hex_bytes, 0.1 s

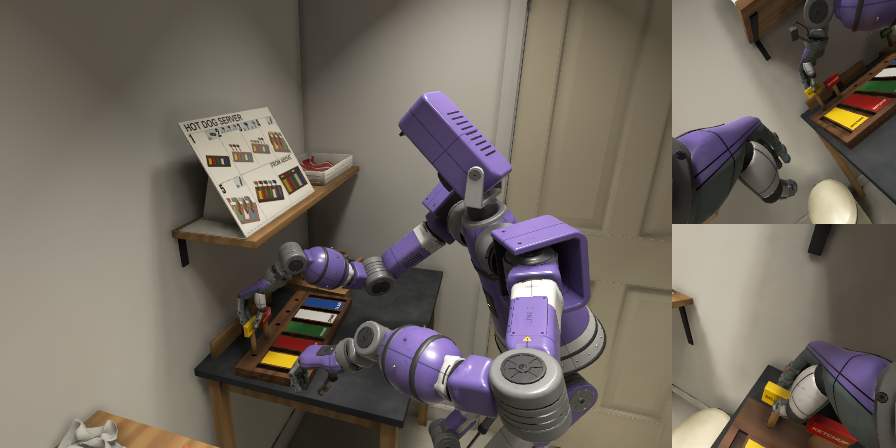R -251 661 1019, -10 95 -29, -97 -2 26, 9, tips 15 32 124, 21 57 126, 4 57 125, -13 55 122. L -62 650 758, -23 97 11, 88 26 -39, 25, tips 15 -27 124, 21 -67 125, 4 -67 126, -13 -67 122. Base. Camera 792, -1 34 94, 100 2 0

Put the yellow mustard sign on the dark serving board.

7F68028117F47FA7FCFFF800800800800800800800800800800800800800800800800800800BCE800800800800800800800800800800800800800800800
